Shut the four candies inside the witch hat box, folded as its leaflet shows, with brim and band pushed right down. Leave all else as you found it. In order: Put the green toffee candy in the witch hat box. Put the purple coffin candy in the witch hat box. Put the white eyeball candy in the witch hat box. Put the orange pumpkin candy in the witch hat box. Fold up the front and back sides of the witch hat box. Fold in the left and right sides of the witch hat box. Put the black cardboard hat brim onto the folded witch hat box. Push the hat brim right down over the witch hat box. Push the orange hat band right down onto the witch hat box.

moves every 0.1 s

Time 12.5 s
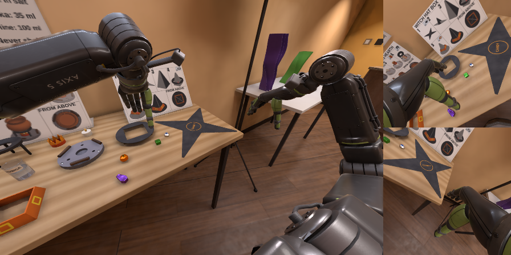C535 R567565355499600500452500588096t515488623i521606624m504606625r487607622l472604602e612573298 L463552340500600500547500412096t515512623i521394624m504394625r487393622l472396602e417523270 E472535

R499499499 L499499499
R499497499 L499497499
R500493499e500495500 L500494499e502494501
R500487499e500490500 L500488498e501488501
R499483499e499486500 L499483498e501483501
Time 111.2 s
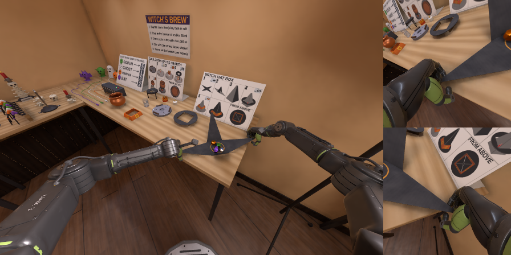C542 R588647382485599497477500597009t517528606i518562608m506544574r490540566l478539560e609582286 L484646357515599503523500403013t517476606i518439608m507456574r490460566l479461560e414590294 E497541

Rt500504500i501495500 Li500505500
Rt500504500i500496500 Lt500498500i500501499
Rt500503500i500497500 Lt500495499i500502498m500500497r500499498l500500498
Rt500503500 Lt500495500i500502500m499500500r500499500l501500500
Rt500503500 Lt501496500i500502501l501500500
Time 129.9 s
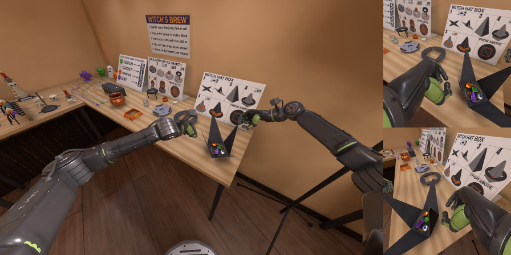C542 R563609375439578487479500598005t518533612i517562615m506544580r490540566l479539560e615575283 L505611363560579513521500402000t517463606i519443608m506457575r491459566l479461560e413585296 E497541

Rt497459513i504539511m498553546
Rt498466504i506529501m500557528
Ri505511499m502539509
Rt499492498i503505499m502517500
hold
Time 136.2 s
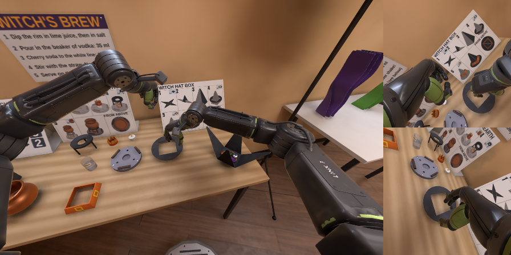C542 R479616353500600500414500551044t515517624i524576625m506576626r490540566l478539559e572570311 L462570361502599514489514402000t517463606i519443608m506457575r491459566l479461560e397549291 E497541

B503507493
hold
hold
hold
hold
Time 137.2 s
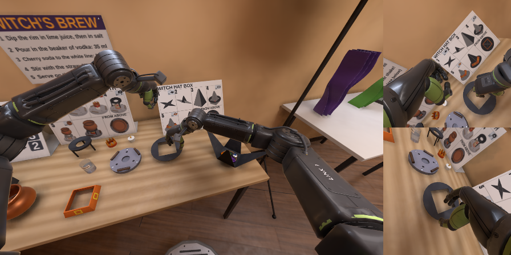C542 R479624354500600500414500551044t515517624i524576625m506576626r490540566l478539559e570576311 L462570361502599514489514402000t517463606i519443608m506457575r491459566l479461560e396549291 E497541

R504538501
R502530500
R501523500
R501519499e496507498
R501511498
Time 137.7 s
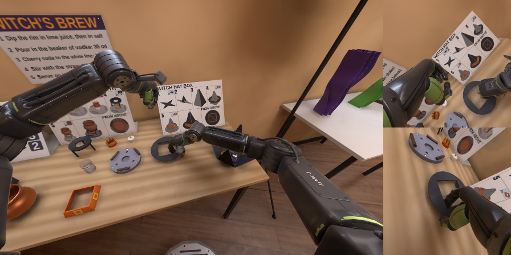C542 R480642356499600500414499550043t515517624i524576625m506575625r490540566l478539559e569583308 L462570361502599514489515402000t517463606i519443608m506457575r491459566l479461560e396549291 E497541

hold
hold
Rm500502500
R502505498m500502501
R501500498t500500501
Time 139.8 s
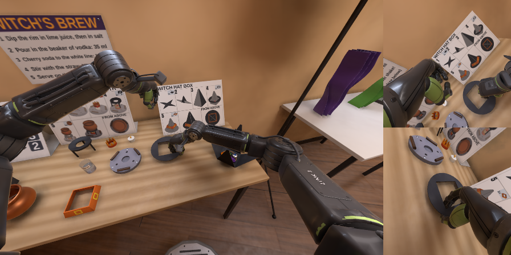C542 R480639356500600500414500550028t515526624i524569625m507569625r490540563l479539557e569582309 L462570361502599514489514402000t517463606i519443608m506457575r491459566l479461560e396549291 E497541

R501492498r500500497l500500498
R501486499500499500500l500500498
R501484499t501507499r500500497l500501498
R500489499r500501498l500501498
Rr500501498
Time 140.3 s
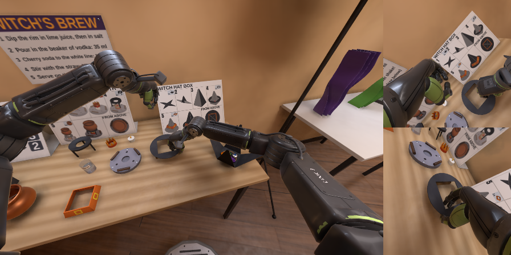C542 R480634355500600500413500550027t515526624i524568625m507568625r490540559l479540554e570580310 L462570361502599514489515402000t517463606i519443608m506457575r491459566l479461560e396549291 E497541

Rl500501498
Rr500501498
hold
Rl500501499
R502499499t501508498i499496499r499501499
R503499499
hold
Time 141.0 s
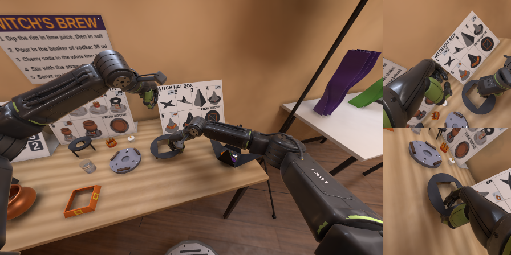C542 R480634356500600500413500550027t515526624i523568625m507568625r490542557l478542552e570579309 L462570361502599514489514402000t517463606i519443608m506457575r491459566l479461560e396549291 E497541

Rr500501499
Rm499496499
hold
Lt500501502i499497502
Lt500511510i498482508m499496511r499500505l500500501
Lt499542517i496455509m498473534r498492528l500501514
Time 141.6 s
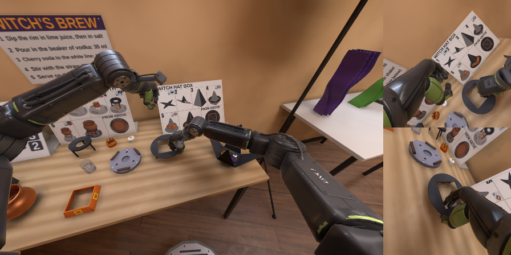C542 R480634356500600500413500550027t515526624i523568625m506568625r490543556l478542552e570580309 L462570361502599514489514402010t517469612i517433613m506455581r490460569l479461561e396549291 E497541

Lt496563505i500439500m496435538r496457548l496481540
Lt497560491i503448492m498421521r494420536l492439540
Lt496535485i503476493m500442502r499424513l489418512
Lt500515489i504488494m501474494r501453493l493433485
Lm501489495l498468479
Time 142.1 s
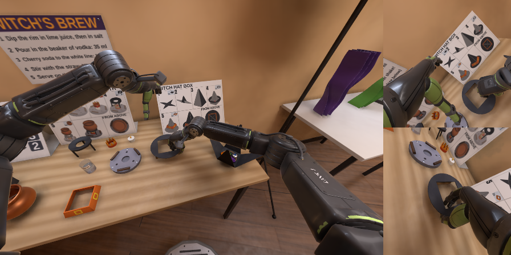C542 R480634356500600500413500550027t515526624i523568625m506568625r490543556l478542552e570580309 L462570361502599514489514402096t514535608i520373609m504375611r487377609l469381590e396549291 E497541

Lr501490495
R501491499 Lt501501499m500496498r500493496l501497496
R501478499 Ll500499498
R506466498501499501500
R514458496502498501500e518479501
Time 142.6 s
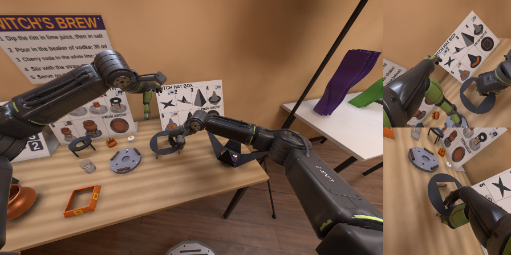C542 R482624355499600501413499549027t515526624i523568625m506568625r490543556l478542552e572576310 L462570361502599514489514402096t515537606i521371607m504370608r487369604l470377586e396549291 E497541

R522454495502496501500t500508499l500500499
R527453495503495502500
R530455495503495503500
R532457494503494502500
R533458494503494502500 L506504498500499497500t500495505i500506505m500505505r500505505l501504504
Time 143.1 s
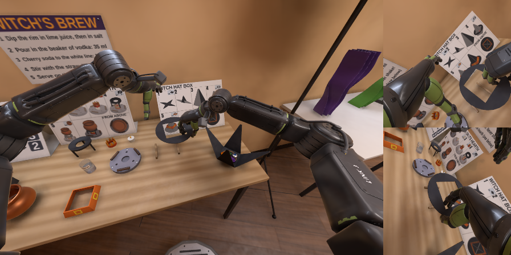C542 R495602353496600506409494542027t515526624i523568625m506568625r490543556l478542551e587566307 L462570361502599514489515402096t515537606i521371607m504370608r487369604l470377586e396549291 E497541

R535459493503494503500 L514513495500498492500
R537462493503493503500e530487484 L522522493500497487500m500506505r500505505l501503503
R539464493504492503500 L527527492500495483500t500496503i500504503m500505503r500505503
R542467492504492503500 L530530491500495481500i500502502m500503502
R544471492504492503500 L530531491500495481500t500499500i500501501m500501501
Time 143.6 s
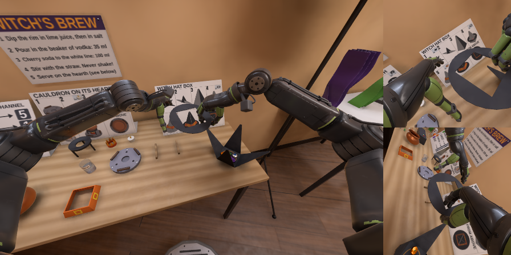C542 R518581350488598513405485527027t515526624i523568625m506568625r490543556l478542551e604560298 L476584358529595516501516401096t515530613i521378614m504377615r487377611l472384593e396560292 E497541

R546476491505492503500 L530531491500495481500t500497501i500503501m500502501
R549482491505491504500 L530531491500495480500t500500499i500501500m500501500
R551489491505491504500 L530531490500495481500t500497502i500502501m500502500e507534497
R552495491505491504500e524504470 L530531490500495481500t500497502i500502501m500501500
R552502491505490503500e521503471 L530531491500495481500
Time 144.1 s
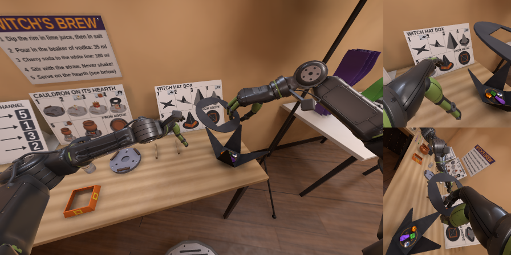C542 R545574346478596520403476509027t515526624i523568625m506568625r490543556l478542551e618561282 L494601354558579520516513402096t515527614i521381615m504379615r487377611l472384593e399579290 E497541

R551508491505490503500 L530532491500495481500
R549514492505491504500 L529533491500495481500
R548518492505491504500 L529532491500495480500t500503498i500497499m500498500
R546523492505492503500 L529532491500494481500
R544526492504492503500 L529532491500494481500e529546476
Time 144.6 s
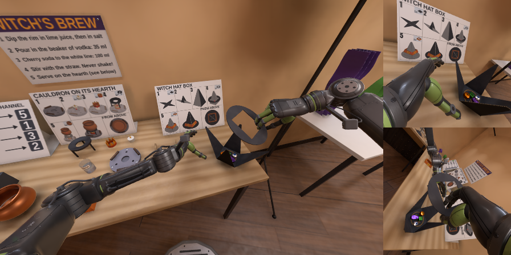C542 R571584343468592524405469491027t515526624i523568625m506568625r490543556l478542551e627564267 L512618350580554527529505404096t514527614i521379614m504378615r487377611l472384593e410604282 E497541

R541528493504492503500 L526528492501495483500e528538476
R540530493505492502500 L520522493501496487500
R538532493505493502500 L512513496500498491500
R536532494504493502500 L505505498500499496500
R530528495503494502500
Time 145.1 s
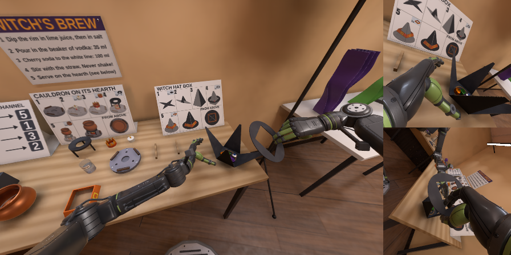C542 R590600340460588526409465477027t515526624i523568625m506568625r490543556l478542551e628567263 L520626348587539531533500406096t514527614i521379614m504377615r487377611l472383593e420618273 E497541

R521521496502496501500
R512512497501498500500
R505504498
hold
L499499499
hold
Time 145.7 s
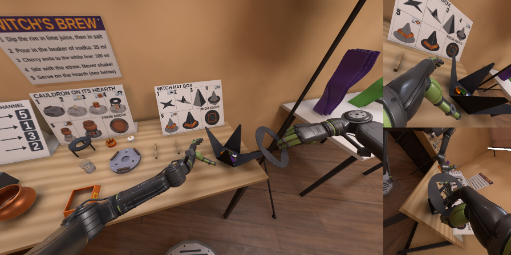C542 R597606339458587526411465473027t515526624i523568625m506568625r490543556l478542551e627570264 L520626348587539531534500406096t514527614i521379614m504377615r487377611l472383593e420618273 E497541

hold
hold
R497498499 L498499499
hold
hold
Rt499508498
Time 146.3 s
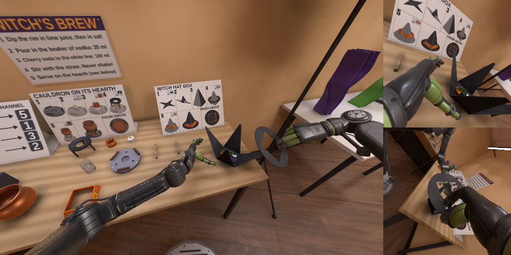C542 R597606339458587526410465473027t515526624i523568625m506568625r490543556l478542551e627570264 L519626348587539531534500406096t514527614i521379614m504377615r487377611l472383593e420618273 E497541

hold
R498500499 L500499499
R494505502 L506499501
R490512506e496504507 L512499504
R486515509500501500500e496503509 L514499505
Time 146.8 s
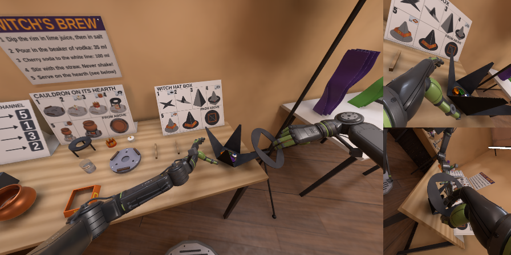C542 R594610341458587526410465473027t513526624i523568625m506568625r490543556l478542551e626571265 L523626350587539531534500406096t514527614i521379614m504377615r487377611l472383593e423618274 E497541

R484514510t502508498i500497500m500496499e495506510 L514499505
R483512511500502501500 L514500504
R483509513499504502500 L513498503t501500500m500501500r500502502l500499499
R485500516497509505500 L509495501500502500500t501497502i500502501m500502501
R488493518496512508500 L504493498500505500500i500504503m500504503r500503503l500501501
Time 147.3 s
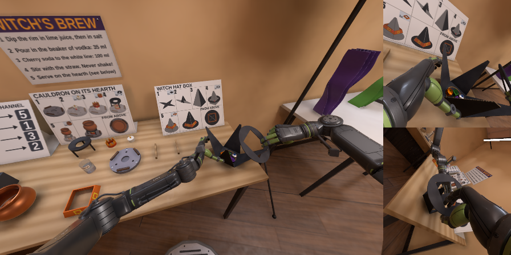C542 R585614349456585528410459483027t515527624i523568626m507568625r490543556l478542551e623574269 L530626351587539529531500405096t515526615i521380615m504379616r487379612l472384593e429618277 E497541

R487491518496513507500 L502492496500506500500i500501501m500501500r500503502
R484493517496512506500 L502492496500506500500t500497502i500502501m500501500r500505504l500503503
R483495515496510505500 L503494497501507500500i500504503m500505503
R482497514496508503500 L504496497500507500500t500497501m500504503r500505503l500505504
R482497513495506501500 L504497497500507500500t500497501i500504503m500504503r500504503
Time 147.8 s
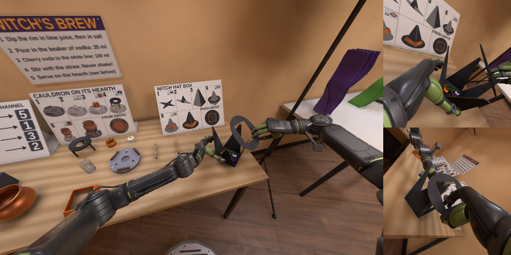C542 R577612359454584529413451504027t515527624i523568626m507568625r490543556l478542551e621577272 L532623349590539518519500402096t515522617i521384619m504384619r488385617l472389597e426614281 E497541

R485498510493505500500 L503497497500507500500t500498502i501505503m500504503r500503502
R490500505489502497500 L501498498t500498502m500504503
R496501502485498495500 Li500501500m500501501r500501500
R498501500484497494500 Lt500497501i500503501m500501500
R498501500484497493500 Li500501500m500501500
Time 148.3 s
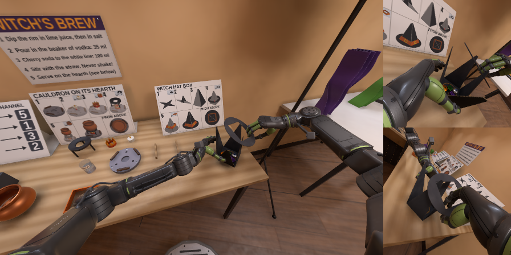C542 R574613360459591510410458514027t515527624i523568626m507568625r490543556l478542551e616575281 L533623349591539514515500401096t515519619i521388620m504387621r488388619l472390598e425611283 E497541

R498501499486497493500 Lm500501501
R497500499489497495500 Lt501499501r500502501l500502501
R493498497496492500500 L499497499500499499500t501497501m500500499
R488496496502487506500 L499496500500498499500t500497502i500502502m500503502r500503502l500503502e502500501
R485494495506483509500 L499495501500497500500m500503502e504500501
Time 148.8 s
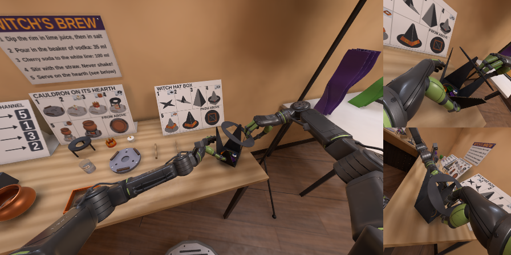C542 R571613359461592492408461504027t515527624i523568626m507568625r490543556l478542551e608574290 L533622349591539515517500401096t515515621i521389622m504389623r488390620l472393600e426612283 E497541

R483494495506482510500 L499495501501496500500t500498502i500504503m500504503r500503502l500502502e506502500
R485495495505484508500 L500496500500496500500t500498501i500502501m500501500r500502501
R488496495504488506500 L500497500500496500500t500492502i500505502m500502500
R493496497503493504500 L499497500t500499501i500502501m500501501
Lm500499500
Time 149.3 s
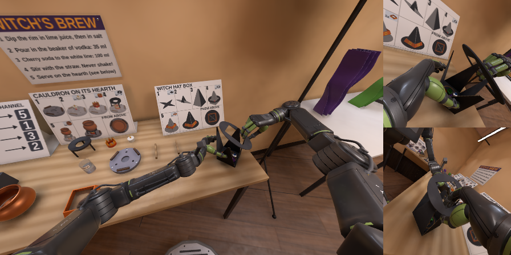C542 R565611358452587489415451480027t515527624i523568626m507568625r490543556l478542551e600575297 L533621350590539521523500403096t515511623i521394624m504392625r488392621l472394601e428613282 E497541

R498498498500500500500 Lt500498501i500502501m500501500
R499499498 Lt500494502i500504501m500502500
Li500503501
Lt500498500i500501500m500502501
Lt500502500i500499500m500501501
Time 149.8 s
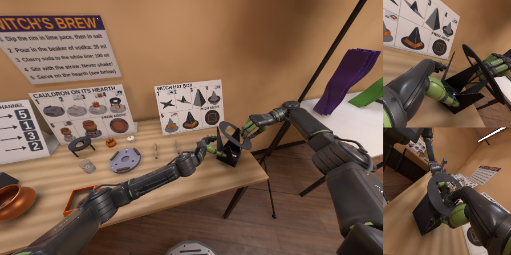C542 R565611358452587489415451481027t515527624i523568626m507568625r490543556l478542551e599575298 L533621350590539521523500403096t515506625i521397625m504394625r488392621l472394601e428613282 E497541

R499499498 Lt500503499i500498499
Lt500503499m500499500
Lt500503500
Li500497499
hold
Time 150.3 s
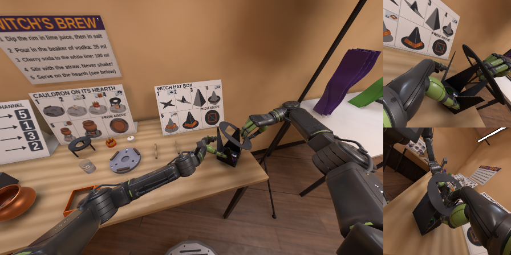C542 R565611357452587489415451481027t515527624i523568626m507568625r490543556l478542551e599575298 L533621350590539521523500403096t515511623i521398625m504394625r488392621l472394601e428613282 E497541

Lt500501500
hold
Rt502507499i500495499
Lt500496501i500503501m500504500r500503500l500502502
L501498499500499500500t500488503i500507502m500506500r500505500l500504503
